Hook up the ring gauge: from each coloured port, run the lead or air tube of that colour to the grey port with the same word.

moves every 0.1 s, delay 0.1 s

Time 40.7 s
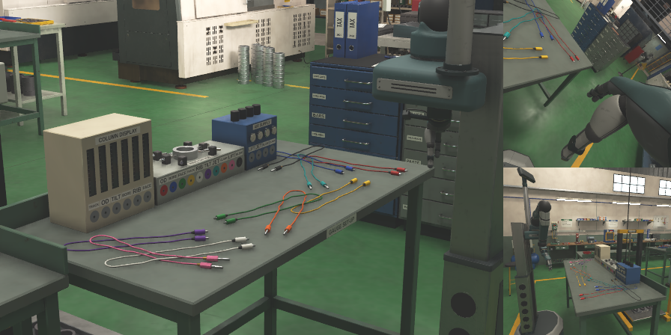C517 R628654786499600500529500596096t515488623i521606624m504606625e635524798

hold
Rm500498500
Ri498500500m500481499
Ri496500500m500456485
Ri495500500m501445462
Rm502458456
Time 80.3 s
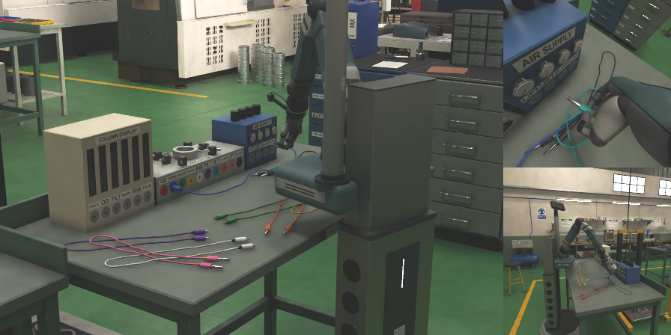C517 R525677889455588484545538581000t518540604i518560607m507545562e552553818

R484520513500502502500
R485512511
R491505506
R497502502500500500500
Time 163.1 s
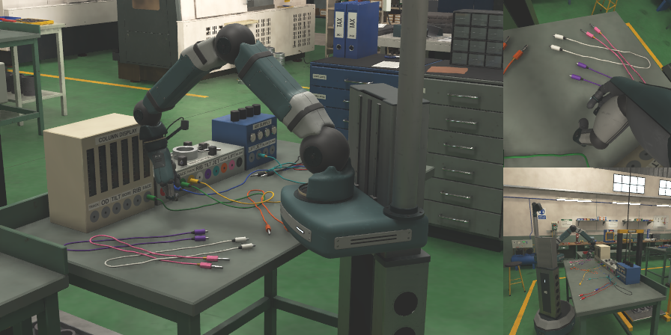C517 R451673765531584545500547412013t517527606i517567608m506543574e491565726

R534504470491491491500
R536504469490490491500
R537505469489490491500
R537504470489491491500
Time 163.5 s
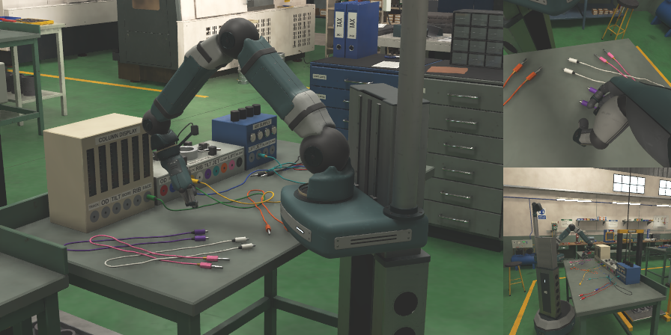C517 R465674752535585538517535408013t517527606i517567608m506543574e493561723

R537504470489491491500
R537505470488491491500
R536506471488491492500
R532512475489492493500
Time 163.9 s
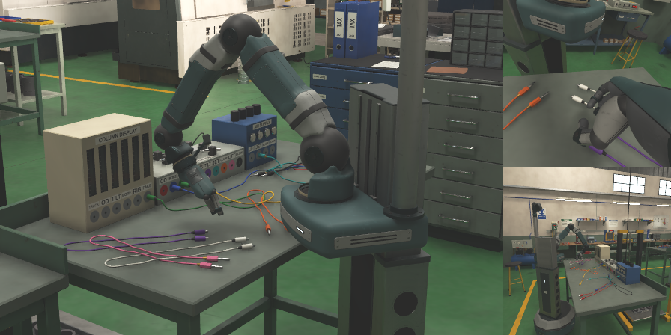C517 R481676738541586530533516407013t517527606i517567608m506543574e494559720

R527519479491493494500
R517524487494496496500
R508525495
R503516499499500499500
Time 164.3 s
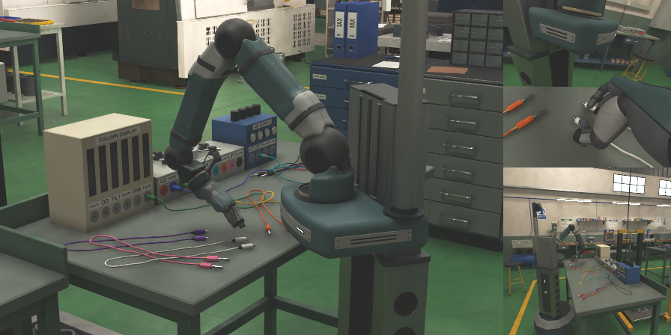C517 R492684729546586523544501410013t517527606i517567608m506543574e490562720

hold
hold
hold
R499508500
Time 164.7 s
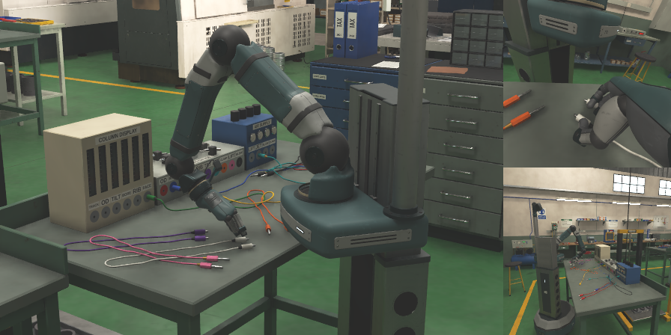C517 R493688729546586522544500410013t517527606i517567608m506543574e487565722

R499517500
R499520499
R500517500
R500509500500500501500
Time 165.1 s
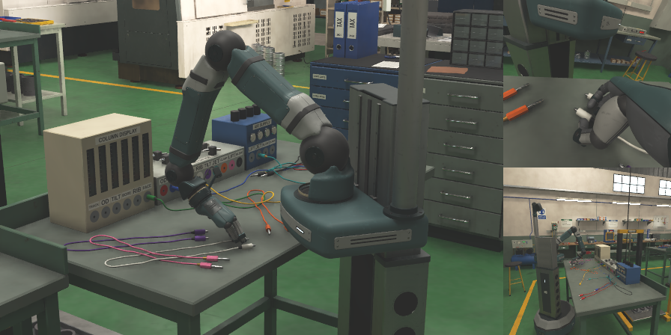C517 R493694729547586523544500410013t517527606i517567608m506543574e484569723

R500504500
hold
Rt499499501
Rt500504501i500496501
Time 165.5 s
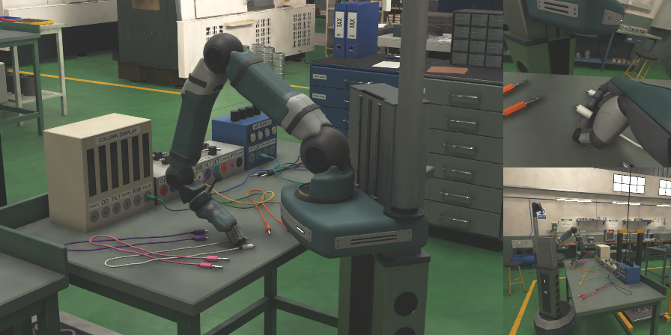C517 R493695729546586523544500410013t518527606i517567607m506543574e483570724

hold
hold
Rt499503500i500496501
Ri500496501
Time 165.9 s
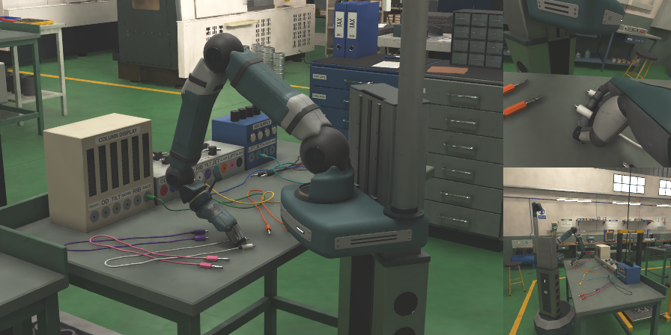C517 R493695729546586523544500410009t519530606i518564607m506543574e483570724

Rt499502500i500496501
Rt499497500i500496501
Ri500496501
Ri500496501
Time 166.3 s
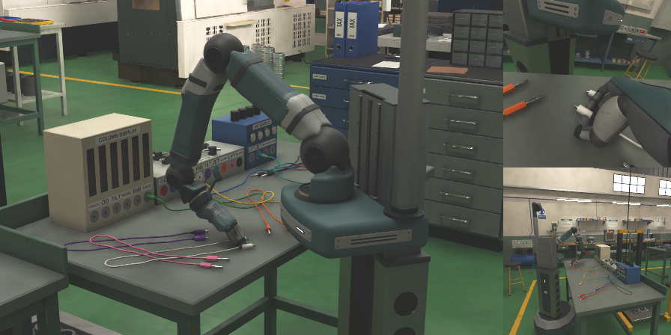C517 R493695729546586523544500410005t518532606i518560607m506543574e483570724

Ri500496501
Ri500501501
Rt500509498i501494497m500500498
Rt501518492i503486491m500500497
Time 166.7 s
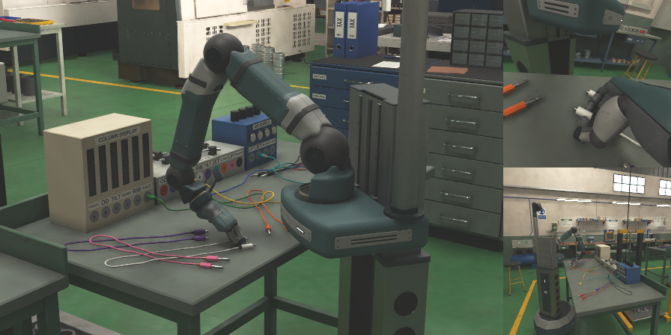C517 R493695728546586523544500410005t518530605i519557607m506543574e483571724

Rt502524488i504480486m500500497
Rt502521488m500500497
Rt502523487i504479486m500500497
Rt502522487m500500497
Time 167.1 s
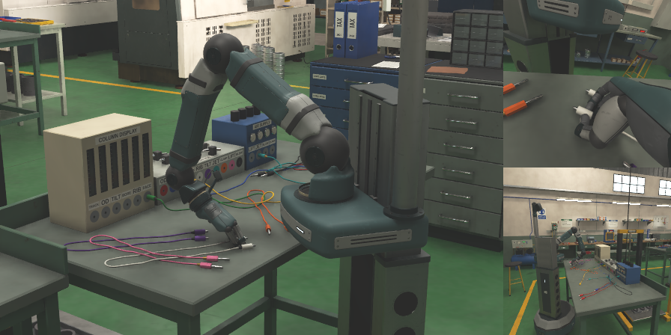C517 R493695729546586523544500410001t519534605i519556606m506543571e483571724

Rm500500497
hold
Rm500500497
hold
Ri505478484m500500497
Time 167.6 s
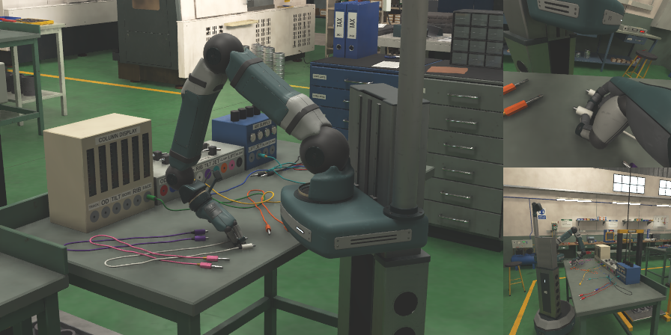C517 R493695729546586523544500410000t518535605i519557607m506544566e483571724

hold
hold
R500488499m500501499
R500472499
R500459500504503500500t503520487i505479485m500501499
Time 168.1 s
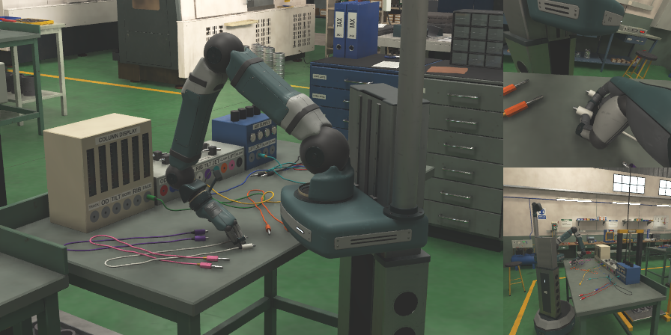C517 R493693729546586522544500410000t518535606i519556607m506544564e485569723

R498453501508507499500t502516490i504482488m500501499
R496452504514513499500t502518488i504481486
R494454506519519499500t503520486i505479484
R493460508521524499500t503521486i505478483
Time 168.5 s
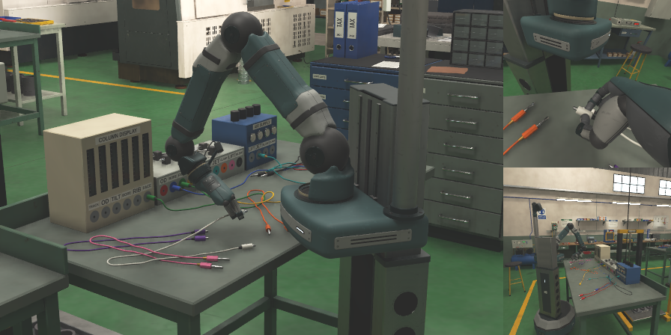C517 R492674730548583528534511407001t518535606i519556608m506545562e496556717

R492468509521526499500
R491477511520527499500
R491484512519527500500
R491490513518528500500t503520487i505479484
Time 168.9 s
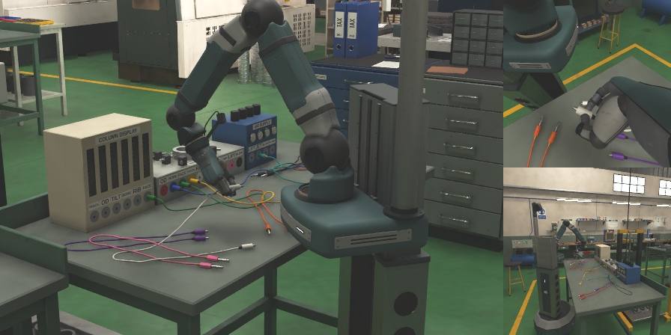C517 R489659734561573532499541409001t518535606i519556608m506545562e507548712

R491494514517529501500t502516490i504482488m500500499
R491497516516529501500t501512492i503485490m500501498
R491499516515529501500t501508495i503489493
R492500516515530502500m500500501
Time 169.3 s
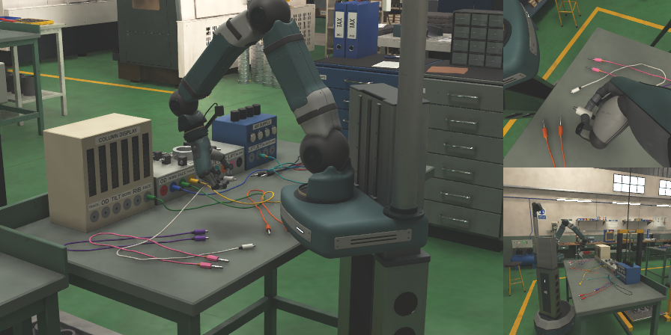C517 R486656740572566521463562431001t518535606i519556608m506545561e511546713

R492500516514531502500
R493500516513531502500
R493500517512531503500
R493500517512531504500
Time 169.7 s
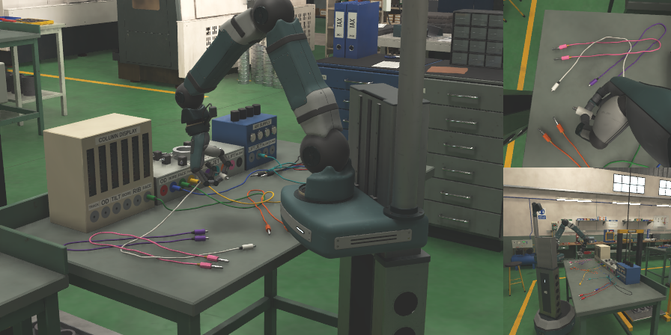C517 R483656746576565500438572468002t518534606i519556608m506546562e513546715

R494499517511531504500t501510494i503488492
R495499517510531504500
R495499517510532505500
R496499517509532505500
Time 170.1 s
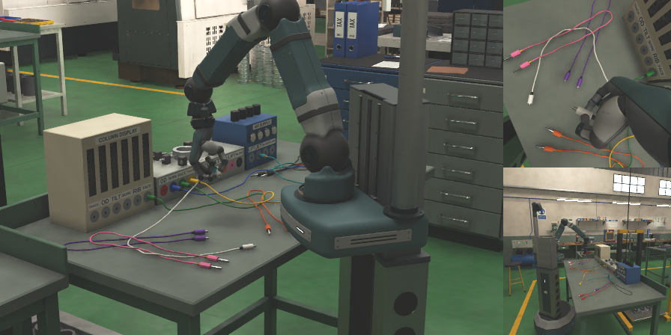C517 R480656753567571477430570512001t518534606i518556608m506546562e516545716

R497499517508532506500
R497499517508532506500t501512493i503485490
R497499517508531507500t501510494i503488492
R497500519507531508500t501512493i503485490
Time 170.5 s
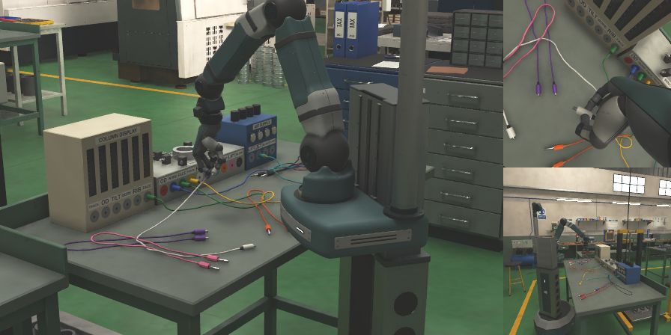C517 R477656760545579459441561553001t518534606i519556608m506546562e520544715

R498501520506532508500t501510494i503488492
R498502522506532509500t501512493i503485490
R498503525506532510500t502515491i504483488
R498505527505532510500t502517490i504481487
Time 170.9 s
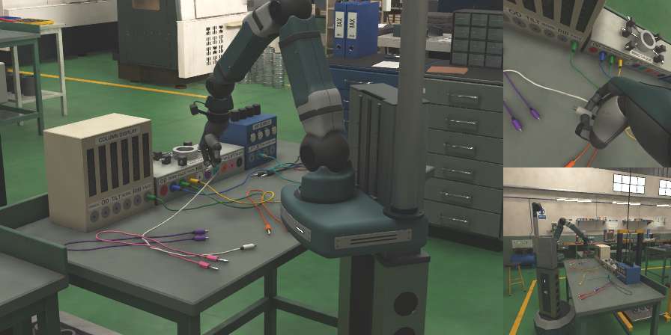C517 R475657768514587453467549581001t518534606i519556608m506546562e523543715

R499508530504531511500t502519488i504480485
R499510535505531512500t502522486i505478483
R499512540504530512500i505478482
R500515544503528511500
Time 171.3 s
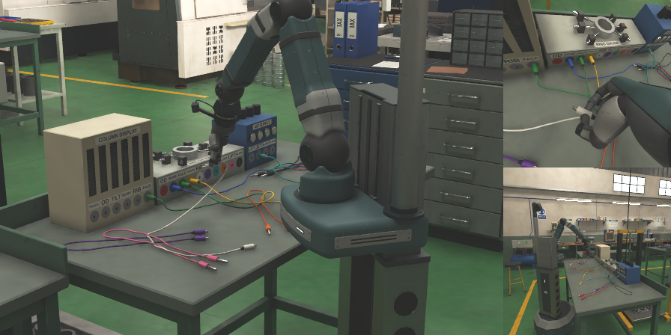C517 R472660782479590461502540592001t518535606i519556608m506546562e523544719

R501518548503525511500t503521486
R502520550503522510500
R504520549503520508500
R506520549503518508500
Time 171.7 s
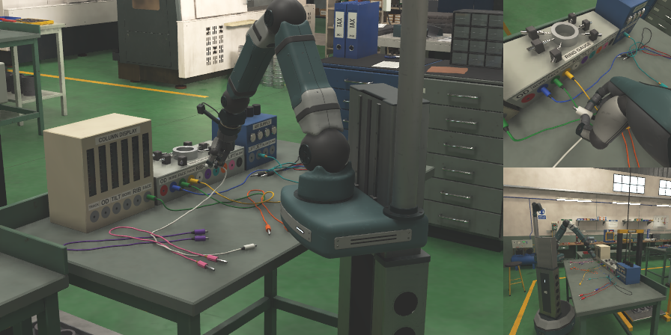C517 R471667802453586478531539587001t518535606i519556608m506546562e520551731

R507520549503517508500
R506522546502516507500
R503523541501514506500
R497525531501509504500
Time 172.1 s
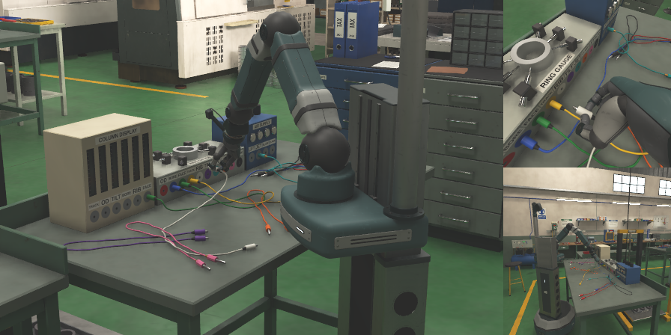C517 R472675823440580494548541578001t518535606i519556608m506546562e518561744

R491526521501504502500
R486520514500501501500
R486511512
R492504507t503520487i505479484
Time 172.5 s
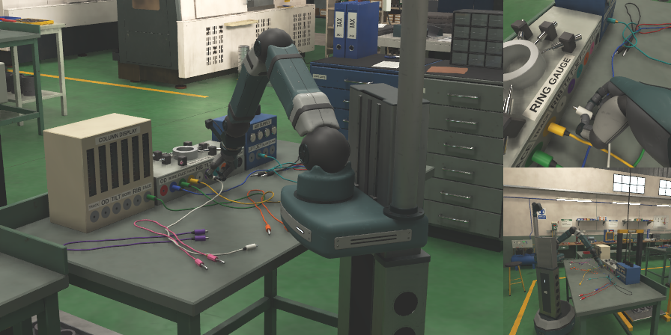C517 R468686833436577499552544573001t518535606i519556608m506546562e514572753

R498501502500500500500t502518489i504481486
Rt502515491i504483488
R500500500t501511494i503486491m500500499
Rt501508496i502489493
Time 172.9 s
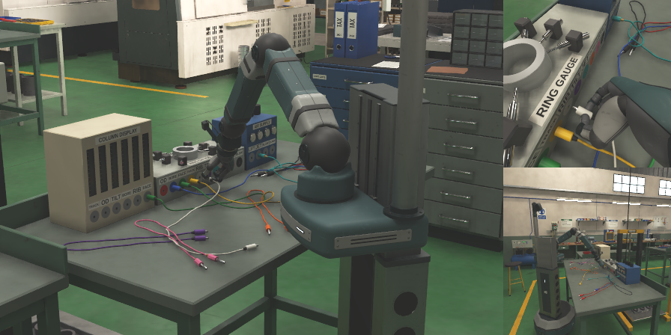C517 R466687835436577499552544573001t518535606i519556608m506546562e513574754

hold
Rt501509495m500500501
hold
hold
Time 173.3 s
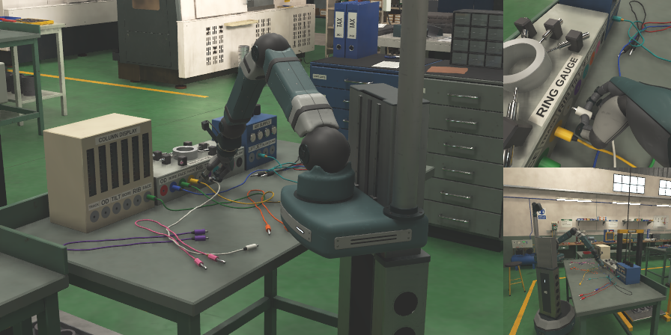C517 R466687835436577499552544573002t518534606i520556608m506545562e513574754

hold
hold
hold
hold
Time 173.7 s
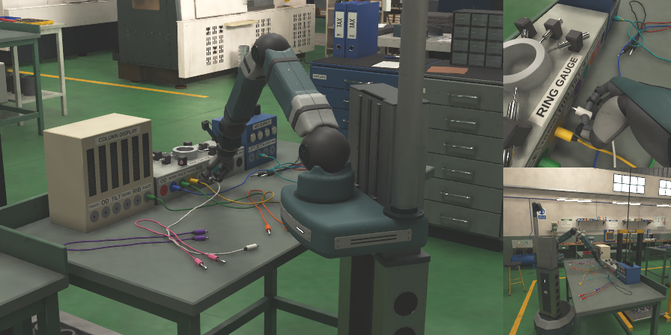C517 R466687835436577499552544573002t518534606i520556608m506546562e513574754

R499499500496499498500
R499499500492499496500
R498500501492499496500
R497500502494499497500
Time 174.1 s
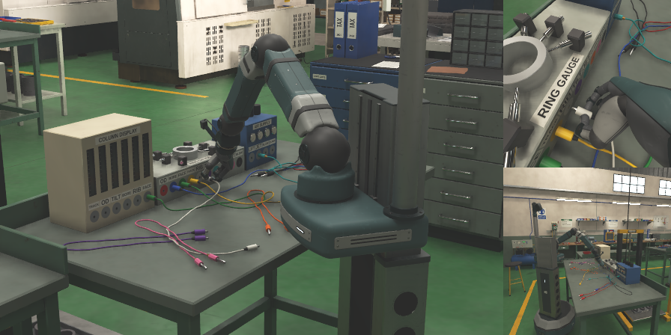C517 R466686835438579494553547571002t518534606i520556608m506546563e513575755

R496499503496499498500
R495500504
R496500503
hold
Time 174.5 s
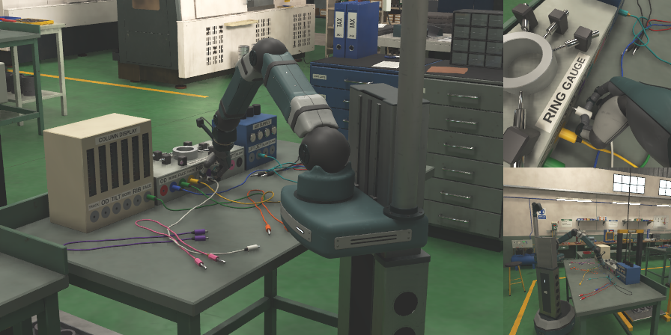C517 R464687836441580488553549569002t518534606i520556608m506546562e511578756

Rt502511493i501486490
R499499500t503514492i502484489
Rt503516490i502482486
R499499501t504520488i504479484
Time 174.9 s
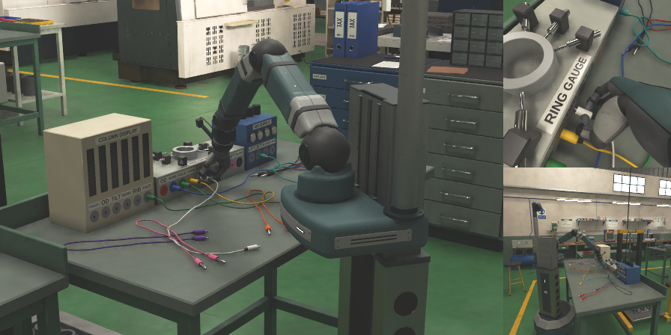C517 R464687836441580488553549569002t518534606i520556608m506546563e511578756

R496500503t503518489i504482486
R493500506t504520487i505480484
R490500508t504522486i505478483
R489500509
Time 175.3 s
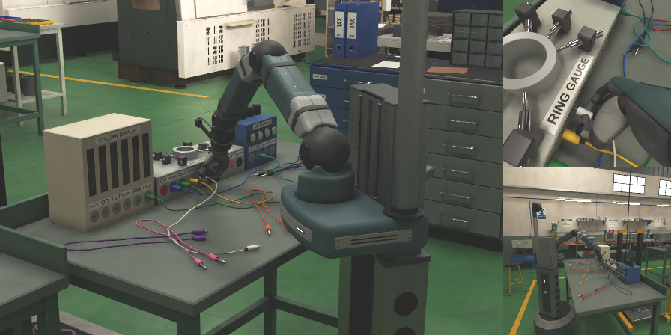C517 R463687837441580488553550569001t518534606i519556608m506546563e511579757

R492500507t503522485i505478483
hold
R493500506
R493500506500500500500
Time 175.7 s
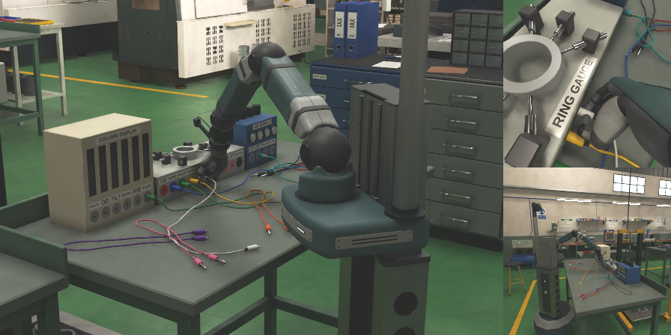C517 R462687838441580488553550568001t516535605i518557608m506546563e510580757

hold
hold
R497500503t504516490i504482488
R499500501t501506497i501493496
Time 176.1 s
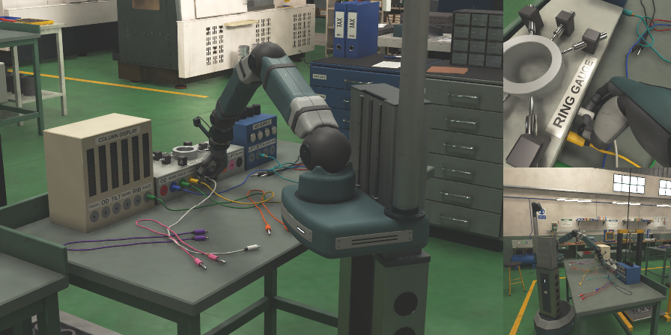C517 R462686838441580488553550568001t516535605i518557608m506546563e510580757

R500500500500500500500t500499500i500501500
R501500500t500496500i500503500
R500500500t500494500i500504499
Rt500490501i499509499m500499505
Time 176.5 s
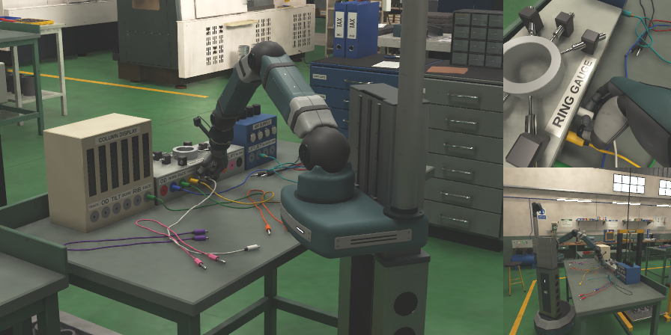C517 R462686838440580489554550568004t516533605i518559608m506546563e510579757

Rt501494501m500499506
Rt501498501i499505500m500500506
Ri500501500m500500506
Rt501501500m500499505
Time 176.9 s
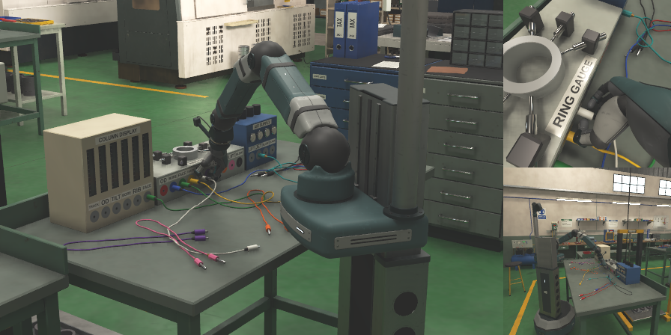C517 R462686838441580489553550568015t516526607i517567608m506545569e510579757

R501500499m500499504
R502500499
hold
Rm500500501
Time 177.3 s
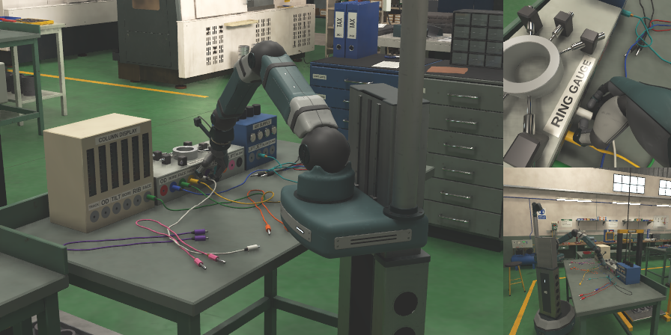C517 R463686838441580489554550568014t517527606i517567608m506544573e511579757

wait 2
R508491500500500500500
R516482499500500499500
R523475494
R527472489500498498500
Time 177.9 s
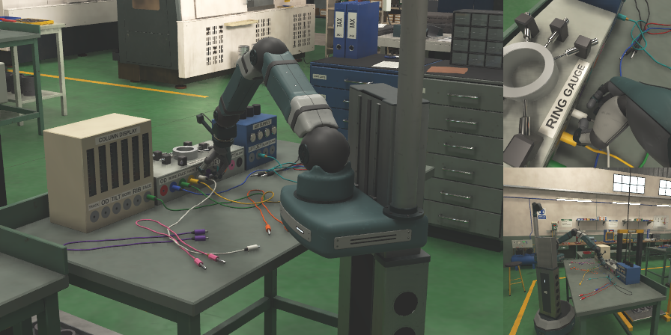C517 R466683838441580489554549568013t517527606i517567608m506544574e513576755

R529470488499491494500
R528472490496482490500
R523478496494475488500
R517484501493472488500
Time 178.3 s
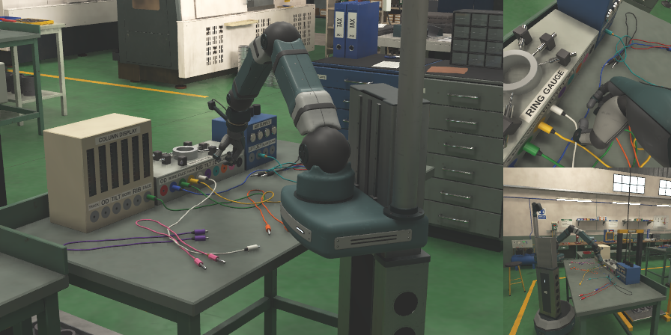C517 R478671832450584480548546574013t517527606i517567608m506544574e519566750

R514487503492470489500
R514487502492469490500
R514487502492469492500
R514488501491469493500
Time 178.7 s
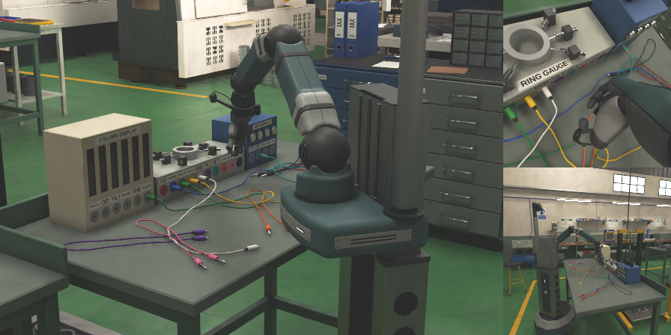C517 R486664832479586455520549584013t517527606i517567608m506544574e521569753

R513489500490469494500
R513489500490469496500
R513489499490469497500
R514489498490469498500
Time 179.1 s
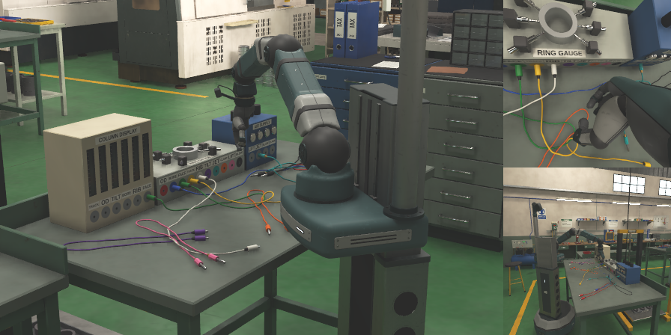C517 R493659832510580440486561578013t517527606i517567608m506544574e521576759

R514489498489469500500
R513489498489470501500
R511490498490474501500
R509492497492480502500
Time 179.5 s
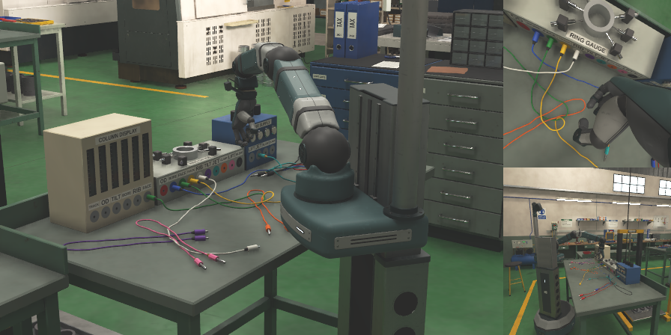C517 R500653831539570440456571555013t517527606i517567608m506544574e521585764

R505496498495488501500
hold
hold
hold
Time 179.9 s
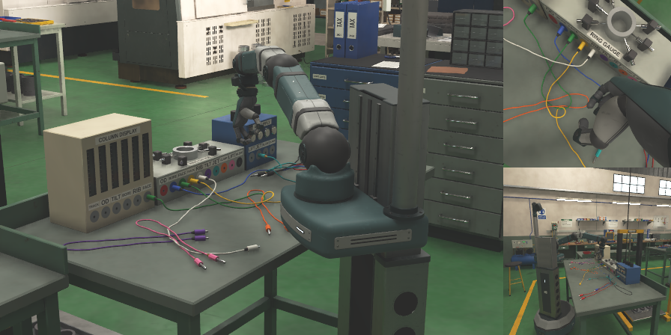C517 R503651830549566444445574539013t517527606i517567608m506544574e520589766

hold
R499500499
hold
hold
hold
